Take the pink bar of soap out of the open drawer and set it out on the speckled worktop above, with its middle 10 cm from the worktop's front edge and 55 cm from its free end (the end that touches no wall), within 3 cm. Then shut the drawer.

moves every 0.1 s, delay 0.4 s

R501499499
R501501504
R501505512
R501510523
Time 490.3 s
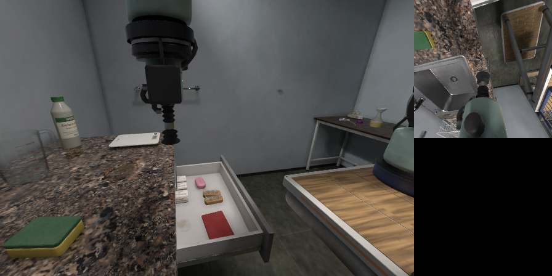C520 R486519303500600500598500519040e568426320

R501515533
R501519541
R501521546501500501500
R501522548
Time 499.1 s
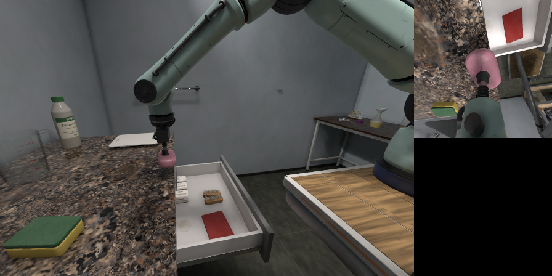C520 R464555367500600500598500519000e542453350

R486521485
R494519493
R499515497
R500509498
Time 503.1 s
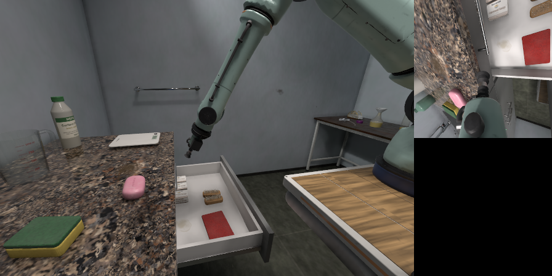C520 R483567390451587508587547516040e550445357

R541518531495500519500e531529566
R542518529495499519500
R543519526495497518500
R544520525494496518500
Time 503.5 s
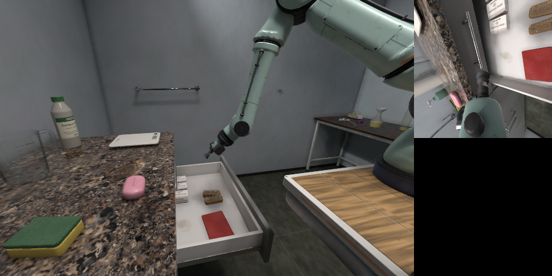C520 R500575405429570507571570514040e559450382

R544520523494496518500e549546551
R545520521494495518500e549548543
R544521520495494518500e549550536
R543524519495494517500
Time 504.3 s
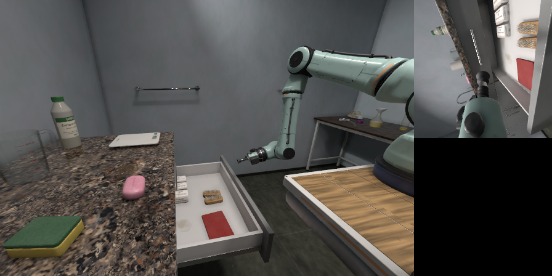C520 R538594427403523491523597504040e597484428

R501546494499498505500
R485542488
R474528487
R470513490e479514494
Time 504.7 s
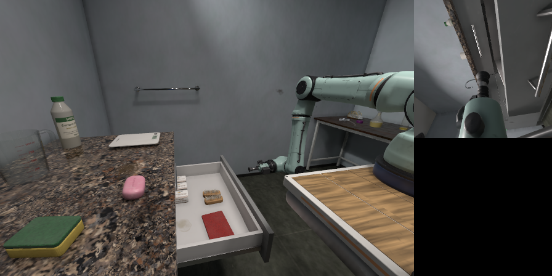C520 R553610431402503482503600500040e613510436

R475504493
R484500496
R492498498
hold
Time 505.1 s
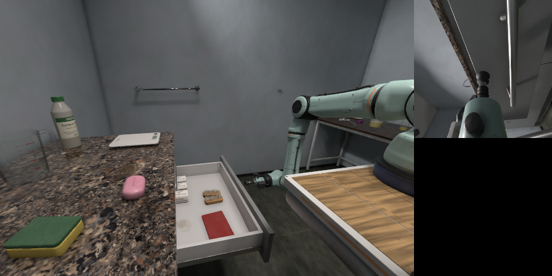C520 R546625427402499481499600499040e611530434

R500499499
hold
R499499499
R494499498
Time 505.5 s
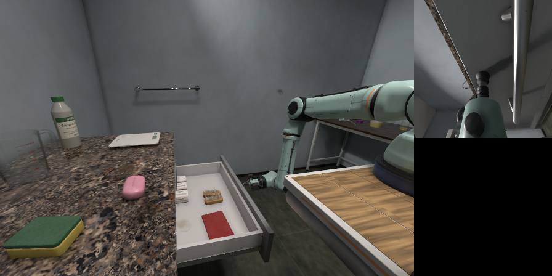C520 R540626426402500481500600499040e606532432

R487499496
R478499494
R469499492
R460499490
R452499489
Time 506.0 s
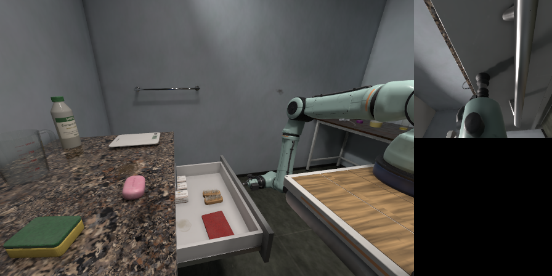C520 R538626425402500481500600499040e605532432

R448499488
R446499487
R445498487
R445498487
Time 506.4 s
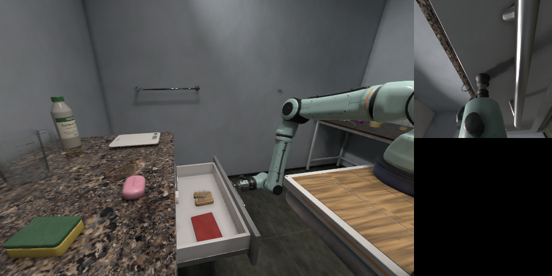C520 R524626423402500481500600499040e598533430

R445498488
R446499488
R446499488
R447498488
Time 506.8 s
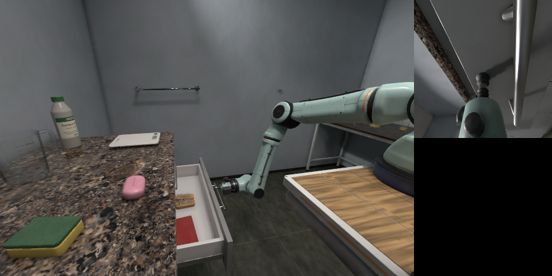C520 R501626418402500481500600499040e586536425

R451498488
R457498490
R465499491
R472499493
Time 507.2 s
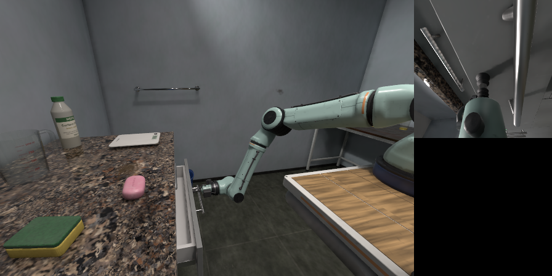C520 R477626414402500481500600499040e572542417

R480499495
R486499497
R490498497
R492498497
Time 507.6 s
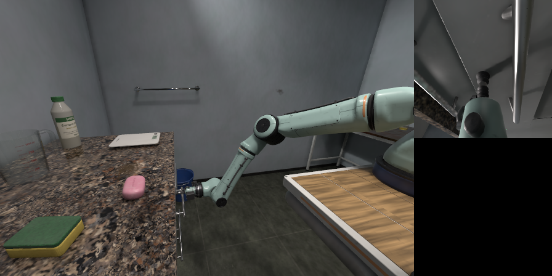C520 R459626410402500481500600499040e562547406

R495499498
hold
hold
R507498500
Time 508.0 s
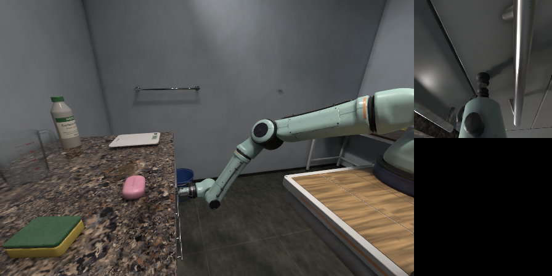C520 R453626409402500481500600499040e558550401

R517498502
R529499505
R540499508
R544498509
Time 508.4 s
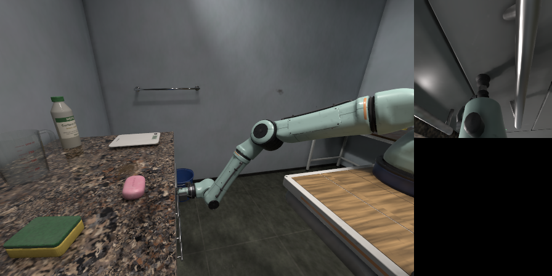C520 R452626409402500481500600499040e557551400

R542498508
R532499506
R520498504
R510499502
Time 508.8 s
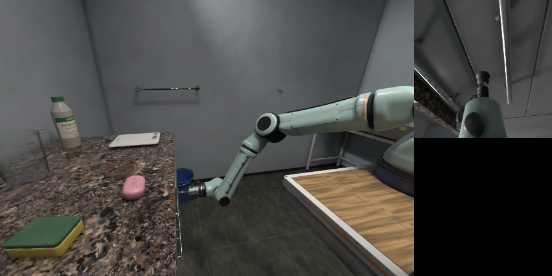C520 R466626412402500481500600499040e564546409

hold
hold
hold
hold
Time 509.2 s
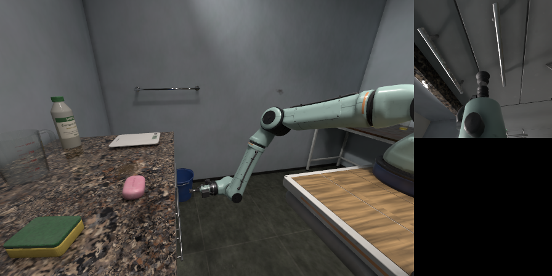C520 R478626414402500481500600499040e571541416

R501499499
hold
hold
R500498499
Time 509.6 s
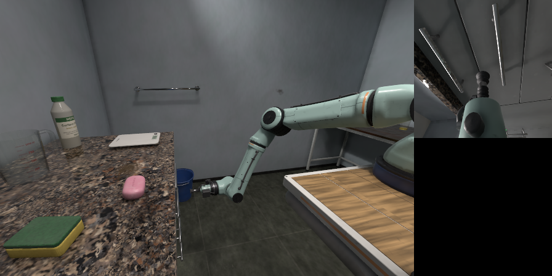C520 R479626414402500481500600499040e572541416

hold
hold
hold
hold
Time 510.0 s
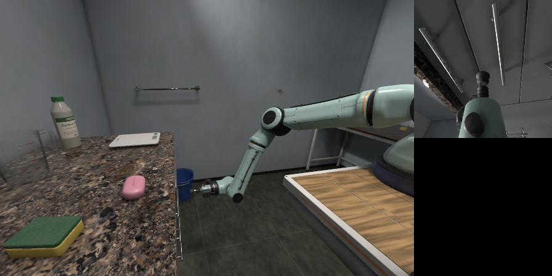C520 R479626414402500481500600499040e572541416

hold
hold
R501499499
hold
hold
hold
hold
hold
hold
R500499499
done
